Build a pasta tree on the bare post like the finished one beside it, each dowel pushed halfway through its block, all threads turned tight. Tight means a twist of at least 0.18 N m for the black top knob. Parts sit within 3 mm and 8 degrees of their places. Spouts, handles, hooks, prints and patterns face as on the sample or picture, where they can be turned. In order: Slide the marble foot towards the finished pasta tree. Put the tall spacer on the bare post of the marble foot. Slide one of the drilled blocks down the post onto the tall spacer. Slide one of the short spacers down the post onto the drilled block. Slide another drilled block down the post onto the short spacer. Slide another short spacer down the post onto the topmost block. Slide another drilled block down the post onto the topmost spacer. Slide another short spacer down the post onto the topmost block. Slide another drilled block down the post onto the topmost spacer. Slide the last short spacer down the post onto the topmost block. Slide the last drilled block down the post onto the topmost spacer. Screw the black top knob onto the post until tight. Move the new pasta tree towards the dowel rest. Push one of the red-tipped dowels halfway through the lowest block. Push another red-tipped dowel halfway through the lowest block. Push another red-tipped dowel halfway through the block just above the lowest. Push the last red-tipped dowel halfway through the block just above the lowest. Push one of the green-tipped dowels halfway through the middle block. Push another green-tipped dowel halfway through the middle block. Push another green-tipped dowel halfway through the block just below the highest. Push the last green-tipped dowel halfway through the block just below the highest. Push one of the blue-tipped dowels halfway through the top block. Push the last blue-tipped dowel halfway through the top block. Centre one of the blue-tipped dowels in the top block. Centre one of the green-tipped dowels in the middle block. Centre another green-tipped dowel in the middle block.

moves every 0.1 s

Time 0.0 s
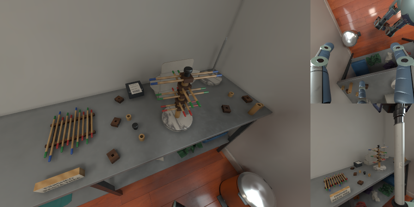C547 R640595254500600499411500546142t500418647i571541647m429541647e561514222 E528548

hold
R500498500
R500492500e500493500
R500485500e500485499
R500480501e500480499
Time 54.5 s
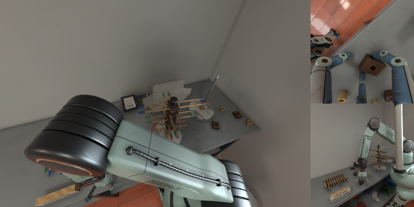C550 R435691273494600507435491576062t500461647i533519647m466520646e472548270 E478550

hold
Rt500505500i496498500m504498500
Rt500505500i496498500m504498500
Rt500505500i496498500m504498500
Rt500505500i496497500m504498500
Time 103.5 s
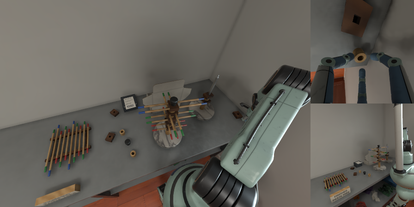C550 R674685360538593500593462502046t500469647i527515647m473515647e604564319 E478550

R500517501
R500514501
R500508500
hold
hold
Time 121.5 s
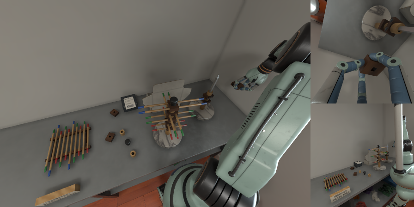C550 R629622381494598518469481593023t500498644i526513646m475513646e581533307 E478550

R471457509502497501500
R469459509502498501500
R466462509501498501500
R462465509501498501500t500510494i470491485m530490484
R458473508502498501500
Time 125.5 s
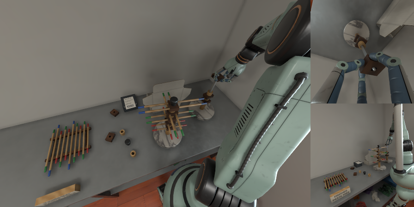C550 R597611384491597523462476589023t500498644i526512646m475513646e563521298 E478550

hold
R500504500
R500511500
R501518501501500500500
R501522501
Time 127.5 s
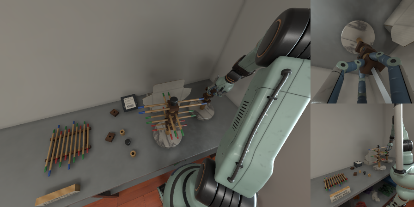C550 R596639384490597524462474589023t500499643i526512646m475513646e567527308 E478550

hold
hold
hold
hold
Rt500511493i479490491m520489491
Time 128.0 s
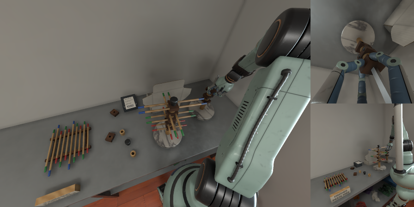C550 R596639384490597524462474589023t500499643i526512646m475513646e567527308 E478550

Rt500504498i493496498m507496498
R501502500t500499500i501500500m499500500
Rt500497500i503501500m497501500
Rt500495500i505502500m495502500
R500501501t500473501i514509500m485508500
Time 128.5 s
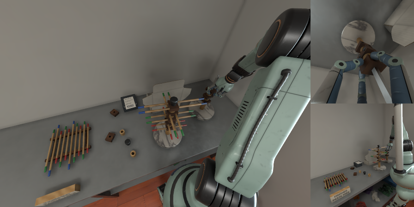C550 R597639384490597524462474589032t500493644i530515646m472516647e568528308 E478550

Rt500469502i517512499m486509500
Rt500475502i510508500m493505500
Ri499501500m501500500
Ri493497501m506497500
Ri491495500m506497500
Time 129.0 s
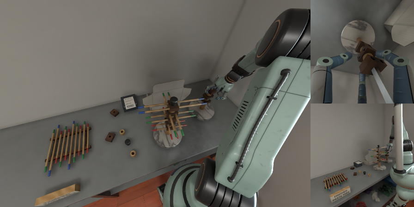C550 R597639384490597524462474589064t500464646i538522647m465520647e568528308 E478550

Ri493496500
hold
Rm501499500
hold
hold
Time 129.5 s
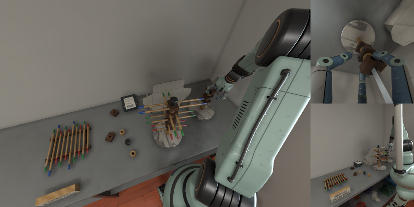C550 R597639384490597524462474589058t500463646i532519647m468519647e568528308 E478550

R501491497t500498500i501501500m499501500
R502482493
R505476485t500498500
R506475478t500505500i496497500m504497500
R497470476t500505500i496497500
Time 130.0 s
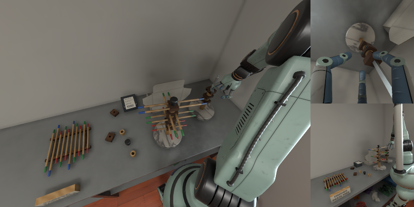C550 R598628377491597524463474589056t500464646i531518647m469518647e565523301 E478550

R483468478500501500500t500505500i496497500m504497500
R467468485500502500500i497499499m503499499
R456472491500502500500t500509497i488494496m512494496
R451477497500503500500t500504499i495497499m505497499
R449483500500504500500t500510497i488493496m513493496
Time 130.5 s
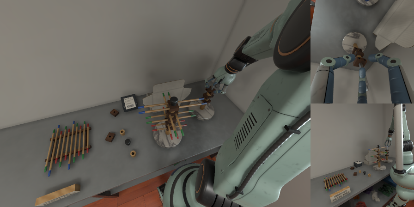C550 R578613371493596526466473590036t500473645i522513645m478513645e553514285 E478550

R448488503500505500500t500497502i505503502m495502502
R446491505500505501500t500495502
R445495506500505501500
R446498506501505501500
R445500506501506501500
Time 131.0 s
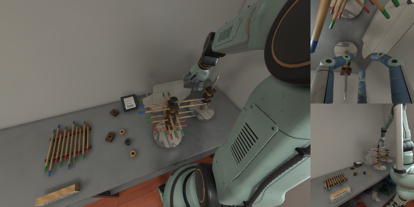C550 R549610374496596527476473593046t500469647i527516646m473515646e545512279 E478550

R446501506501506501500
R445502505501506501500
R446502502501506501500
R446502497501506501500
R446503493501505501500
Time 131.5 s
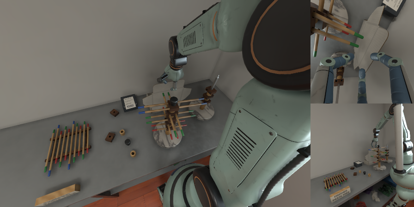C550 R519611374499596529486471595046t500469647i527516646m473515646e540513280 E478550

R447504489501505501500
R448507486501506501500
R449512485501506501500
R450517485501506501500
R452522488501507501500
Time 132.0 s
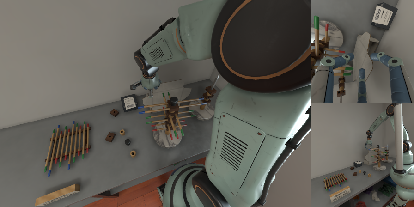C550 R491617367503595532497468595046t500469647i527516646m473515646e532514283 E478550

R454527491501507501500
R456531492501506501500
R458534491501506501500
R461537490502506501500
R464540488502506501500
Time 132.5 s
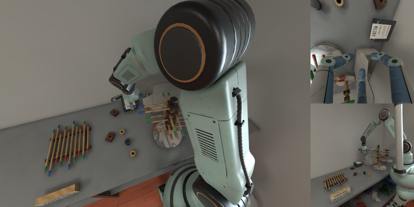C550 R468635362506594534508465593046t500469647i527516646m473515646e515522292 E478550

R467540486501505501500
R469541484501505501500
R471542482501504501500
R473543479501504501500
R476543478501504501500
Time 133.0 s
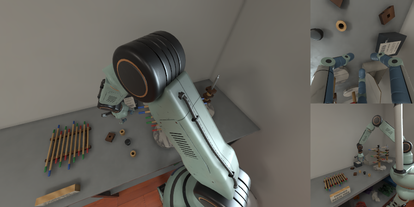C550 R452658352509593535517464592046t500469647i527516646m473515646e497534297 E478550

R478543476501503501500
R479543475501503501500
R481541475501503501500
R486532481
R491521487500501501500
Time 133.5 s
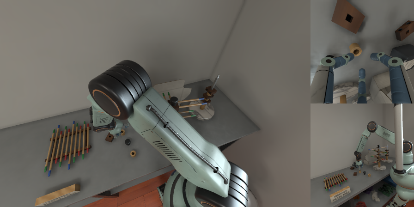C550 R443679340510593537522462590046t500469647i527516646m473515646e482548296 E478550

R496511493
R498505497500500500500
hold
hold
hold
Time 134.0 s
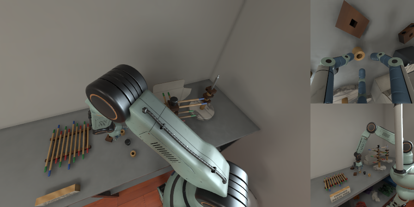C550 R442681339510593537522462590046t500469647i527516646m473515646e479550296 E478550

hold
hold
R501508500
R501516500500500501500
R501520500
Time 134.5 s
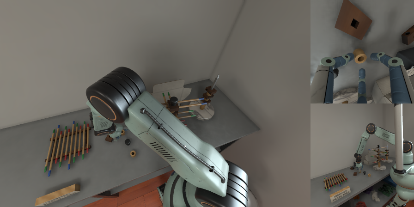C550 R442685339509593537522462590046t500469647i527516646m473515646e478552297 E478550

R501518500
R500511500
hold
hold
Rt500504500i496498500m504498500
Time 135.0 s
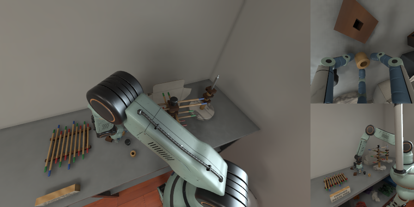C550 R442689339509593536522463590045t500470646i527516646m473515646e476556298 E478550

hold
Rt500504500i496498500m504498500
Rt500504500i496498500m504498500
Rt500504500i496498500m504498500
Rt500504500i496498500m504498500
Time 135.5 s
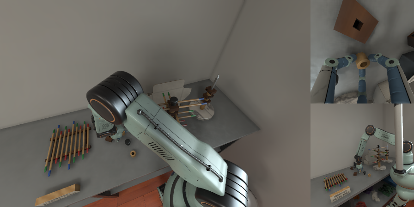C550 R442689339509593537522462590032t500476646i521513646m479512647e476556298 E478550

Rt500504500i496497500m504498500
Rt500502500i497498499m503498499
Rt500504498i493496497m508496497
Rt500508496i489494494m512493494
Ri490494495
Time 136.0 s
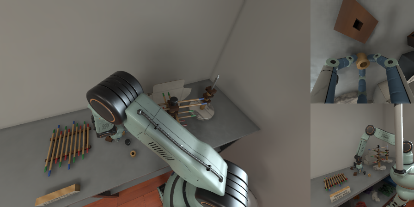C550 R442689339509593537522462590028t500478646i520511646m480511646e476556298 E478550

Rt500507497m511494495
Ri491496496
hold
hold
R500491501
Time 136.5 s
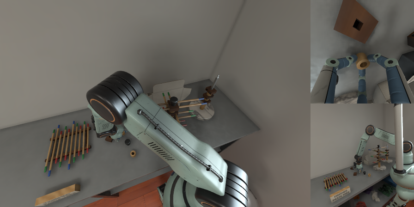C550 R442689339509593537522462590028t500478646i520511646m480511646e476556298 E478550

R501480503
R504467507
R507459512
R511453516
R513451518499500500500
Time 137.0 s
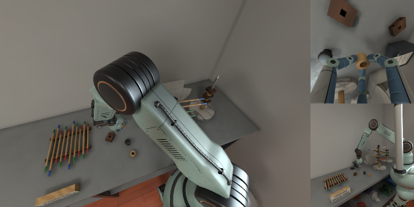C550 R446668345508593536522463590028t500478646i520511646m480511646e486543296 E478550

R516450519
R519452518
R523452518
R527454518i490497496
R530456517499501500500
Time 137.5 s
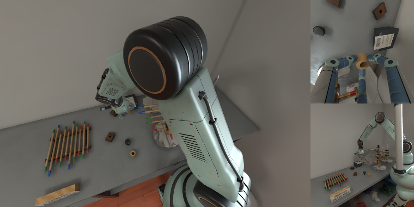C550 R458642355508593536523464590028t500478646i519511646m480511646e504528293 E478550

R533459516
R536461515499500499500
R540464514
R543467514
R545470513500500500500
